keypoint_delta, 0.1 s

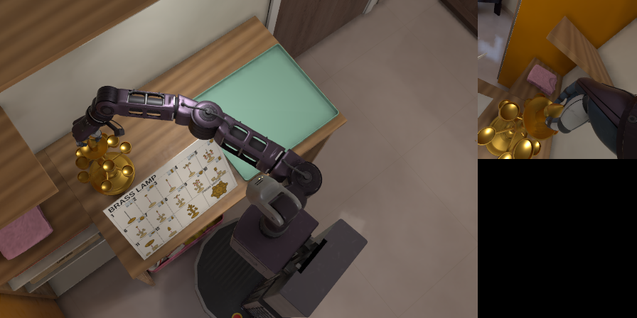R -354 1354 489, 0 100 0, -90 0 -43, 15, tips 13 20 104, 13 58 105, 6 37 62, -9 34 56, -18 32 50. Base. Camera 1688, 6 95 31, 100 -6 0

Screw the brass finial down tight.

R500502501496499497504499501t500498500i500498500r500500500l500500499 B500500500
